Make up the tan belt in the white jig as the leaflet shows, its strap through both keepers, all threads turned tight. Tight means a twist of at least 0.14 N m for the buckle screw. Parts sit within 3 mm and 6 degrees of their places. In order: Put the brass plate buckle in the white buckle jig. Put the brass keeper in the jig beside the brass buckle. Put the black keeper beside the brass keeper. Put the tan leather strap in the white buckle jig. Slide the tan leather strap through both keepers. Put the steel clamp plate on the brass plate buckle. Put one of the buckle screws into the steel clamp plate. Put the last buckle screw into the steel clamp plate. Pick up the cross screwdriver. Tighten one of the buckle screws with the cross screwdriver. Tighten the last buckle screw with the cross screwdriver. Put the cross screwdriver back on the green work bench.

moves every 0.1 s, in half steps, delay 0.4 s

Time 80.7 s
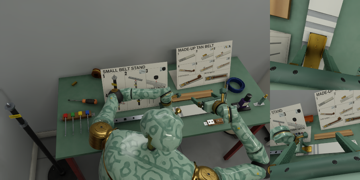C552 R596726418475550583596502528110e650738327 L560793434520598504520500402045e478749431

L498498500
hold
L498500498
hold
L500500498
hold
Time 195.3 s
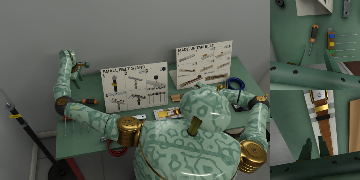C552 R600781430500600501482499598020e657708391 L423747453514599499491501400052e426701383

R614518482
R600528484
R582536485
R553536490
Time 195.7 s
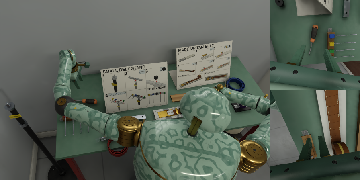C552 R624781426500600501482499598020e674705377 L423747453514599499491501400052e426701383

R524528496
R508516499
hold
hold
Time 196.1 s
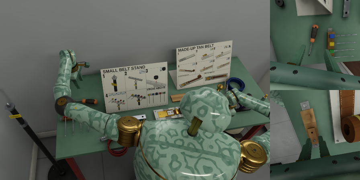C552 R646787422500600500482500598020e682706365 L423747453514599500491501400052e426701383

hold
R498498500500498500500
hold
R500504500
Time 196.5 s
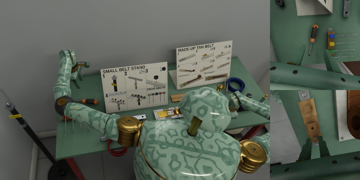C552 R649791421501600500482500598020e683708364 L423747453514599499491501400052e426701383

R500508498
R500512498
R500510500
R502510500
R502510500
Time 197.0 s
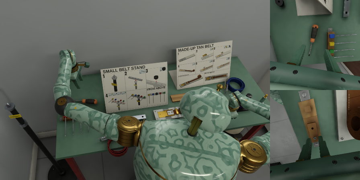C552 R649791422501600500481500598020e683708364 L423747453514599499491501400052e426701383

R500510498
R500510498
R500500500
hold
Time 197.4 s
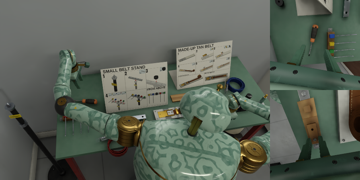C552 R650794422501600500481500598020e682709365 L423747453514599499491501400052e426701383

hold
R500500498
hold
hold
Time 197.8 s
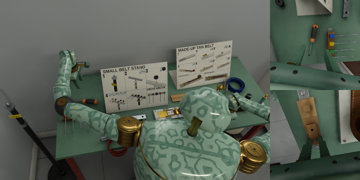C552 R649795422501600500481500598020e682710365 L423747453514599499491501400052e426701383

hold
R500500498500500500496
hold
R500500498500500500496
hold
R500500500500500500497
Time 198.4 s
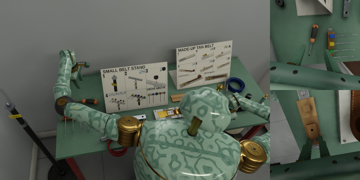C552 R649795422501600500481500598020e682710365 L423747453514599499491501400052e426701383

hold
R500500500500500500497
hold
hold
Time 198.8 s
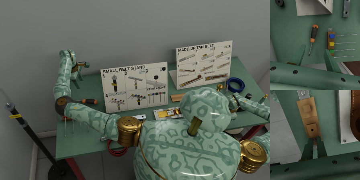C552 R649795421501600500481500598012e682710365 L423747453514599499491501400052e426701383

hold
R500492500
R498484500
R494476499
R486470501
R459464505
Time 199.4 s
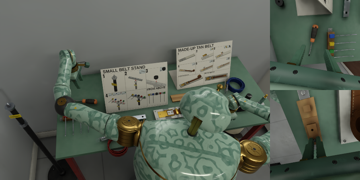C552 R649795421501600500481500598008e682710365 L423747453514599499491501400052e426701383

R427460510
R402462514
R388470515
R382478514
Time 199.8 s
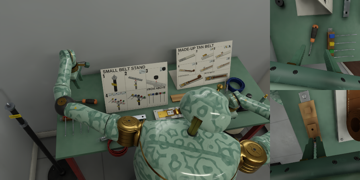C552 R648790422501600500481500598008e682707365 L423747453514599499491501400052e426701383

R380484516
R380490516500502502500
R378494516
R380498516
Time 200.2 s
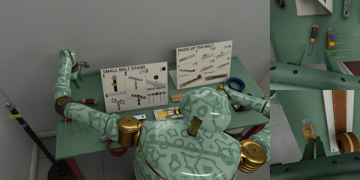C552 R629783424501600500481500598008e676705375 L423747453514599499491501400052e426701383

R380504514
R380510514
R384516514
R395526513
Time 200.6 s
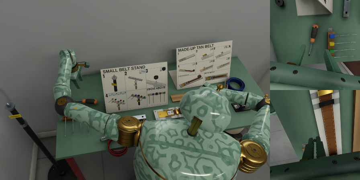C552 R603780428500600500482500598008e660707389 L423747453514599499491501400052e426701383

R411534512
R445534509
R476530504
R494518501
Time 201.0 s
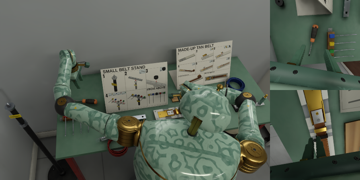C552 R577782432501600499482501598008e638710399 L423747453514599499491501400052e426701383

hold
hold
hold
R502502500
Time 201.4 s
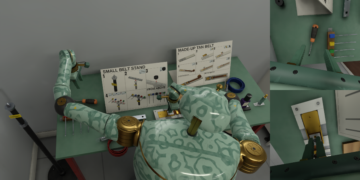C552 R564789433500600499482501598008e625715401 L423747453514599499491501400052e426701383

R504506500
R502510498
R502510498
R500510500
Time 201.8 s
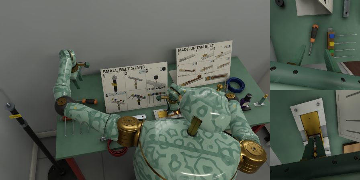C552 R563790433500600500482500598008e625716401 L423747453514599499491501400052e426701383

R500508500
R500500498
hold
hold
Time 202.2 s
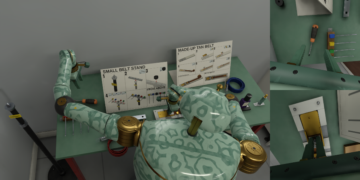C552 R564792433500600500482500598008e625717401 L423747453514599499491501400052e426701383

hold
hold
hold
R500500500500500500509 L500512500500500502500
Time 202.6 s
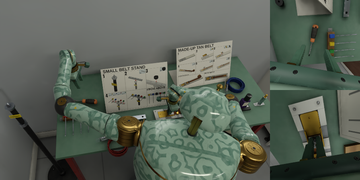C552 R564792433500600500482500598008e625717401 L423747453514599499491501400052e426701383

L498530500500500504500
L496558502499500506500
L496584504501500508500
L496604506501500512500
R500496498 L496612506501500512500
R502486500500500502500 L496608506501500510500
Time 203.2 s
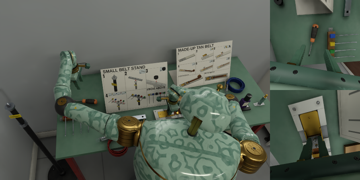C552 R564793434500600500482500598017e625717401 L422750454513599499491500400052e426702383

R506474503500500504512 L494596503503500510500
R515452507499500512500 L496566502
R527432512496500522522 L500540500
R539416517493500532500 L502518500
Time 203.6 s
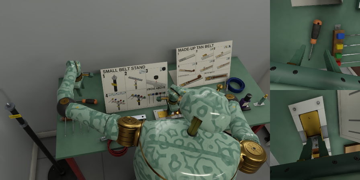C552 R564792433500600500482500598017e625717401 L421771455505600499491499400052e427707384

R544408522491500537515
R548404526490500543500 L500498500500500502500
R550406526490500543500
R554404527490500545500 L500500498
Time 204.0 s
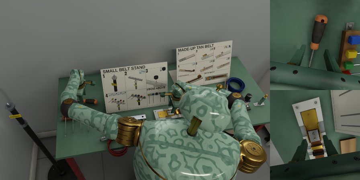C552 R568780436488599498482499598050e637712399 L420788456501600500491500400052e429713387

R554406527492500545500
R550414526492500542500
R542426522493500538500
R531446515494500528500
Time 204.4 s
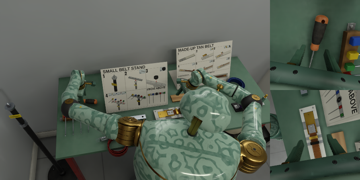C552 R577762440462592493482500598065e650709395 L420788456500600500491500400052e429713387

R519468508496500518500
R508486505
R502496500
hold
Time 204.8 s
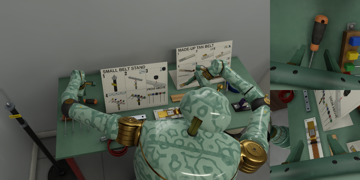C552 R587744446436576489482499598065e658708390 L421788456500600500491500400052e429713387

L500498500
hold
L500504500
L500508500
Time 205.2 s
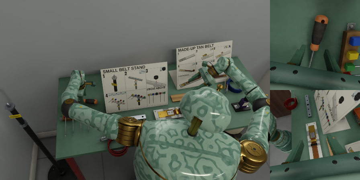C552 R590740447431571488482499598065e659708389 L420788456500600500491500400052e429713387

L500510500
L498510498
L498510498
L500510500
R500498500 L500510500
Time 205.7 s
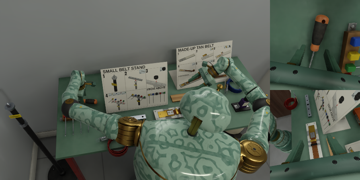C552 R590740447431571488482499598065e659708389 L420789456500600500491500400052e429713387

L500510500
L500510500
L500510500
L500510498
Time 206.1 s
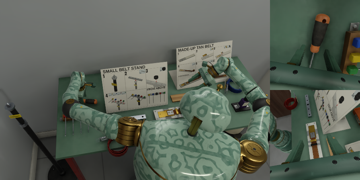C552 R590740447431571488482499598065e659708389 L420791456500600500491500400052e430714387

L500510498
L500510498
L500510500
L500510500
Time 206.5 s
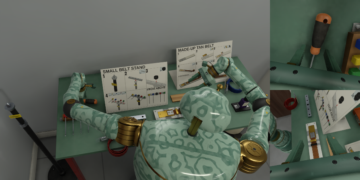C552 R590740447431571488482499598065e659708389 L420794456500600500491500400052e430715388

L500510500
L500510498
L500510498
L500498500
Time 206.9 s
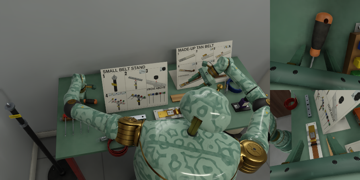C552 R590740447431571488482499598065e659708389 L420797456500600500491500400052e431717389

hold
hold
hold
L500500498
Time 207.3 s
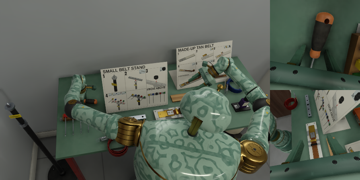C552 R590740447431571488482499598065e659708389 L420798456500600500491500400052e431717389

hold
L500498498
hold
L500496498500500500460
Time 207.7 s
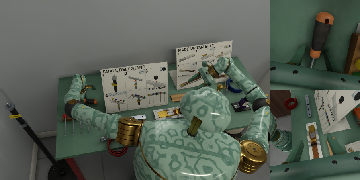C552 R590740447431571488482499598065e659708389 L420798456500600500491500400052e431717389

L500496500500500500460
L500496500500500500460
L500498500500500500473
hold
hold
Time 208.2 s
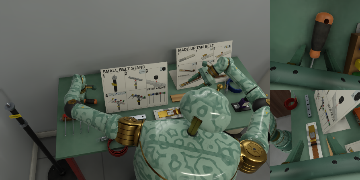C552 R590740447431571488482499598065e659708389 L420797456500600500491500400050e431717389

hold
L500500498
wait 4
L500498498
hold
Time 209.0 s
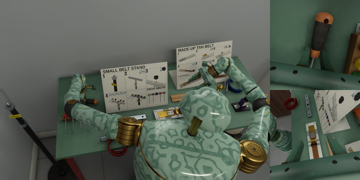C552 R590740447431571488482499598065e659708389 L420797456500600500491500400026e431717389

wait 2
L496484496
L495464492500500498500
L498434482501500492500
L504410472499500486500
L523394462498498478500
L544390454496498472500
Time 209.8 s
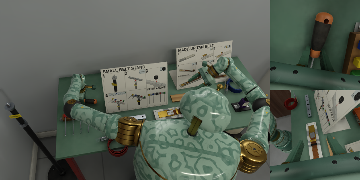C552 R590740447431571488482500598065e659708389 L420795455500600500491500400026e430716388

L568398452495496467500
L590408455495496463500
L608424463497494464500
L619438470499494468500
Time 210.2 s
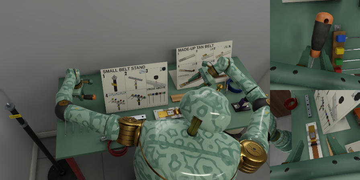C552 R590740447431571488482500598065e659708389 L424773448514599500492501400026e424703377

L626454477499494470500
L632464483498492472500
L633474491498492476500
L635482495500492480500
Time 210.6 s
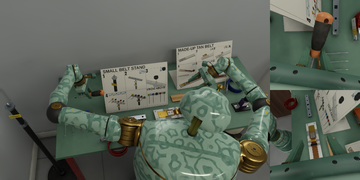C552 R590740447431571488482500598065e659708389 L442758440535594499496501400026e421696370

L635490499500492482500
L632496503501492484500
L632500507501492486500
L632502509501492488500
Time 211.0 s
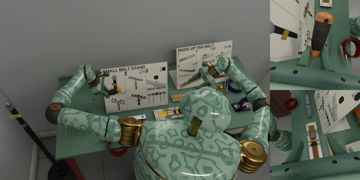C552 R590740447431571488482499598065e659708389 L470751438551586501501500400026e421694368

L632506509503492488500e532550567
L632508511503492490500e540550572
L632510511503492492500e552552579
L632512511501494492500e561554580
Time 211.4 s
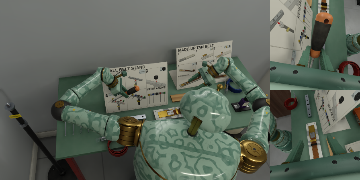C552 R590740447431571488482499598065e659708389 L498751439559581504507500400026e423701376

L632512511501494494500
L630512511502492496500
L630512509502494496500
L628512507502494496500
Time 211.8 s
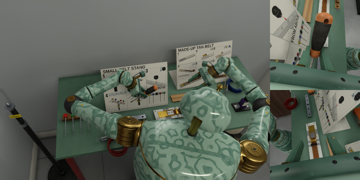C552 R590740447431571488482499598065e659708389 L526754441563577508512500401026e432712392

L620508504
R498500498 L608504501
R492506497 L581502497500498498500
R486514497 L550500496
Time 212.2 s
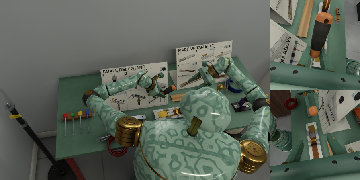C552 R590740447431571488482499598065e659708389 L553757444564576510516500401026e449723408

R472524494 L524500498
R463534491
R461538491
R463538491
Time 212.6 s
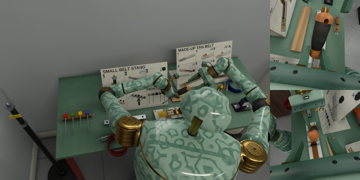C552 R589741447431571488482499598065e659708389 L573758444565575512518500402026e468727418

R470530493 L500498498
R480518496
R490508497 L500498498
hold
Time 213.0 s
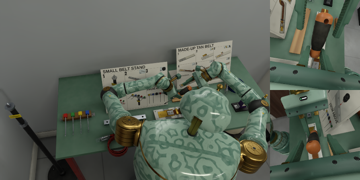C552 R581750445431571488482500598065e656714391 L575758444565575512518500402026e470728419

hold
hold
hold
hold
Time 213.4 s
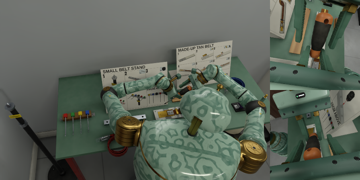C552 R578752445431571488482500598065e654716391 L575758444565575512518500402026e470728419

R498498498
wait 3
R506496497500500500485
R511494493500500500474
R508494495
hold
hold
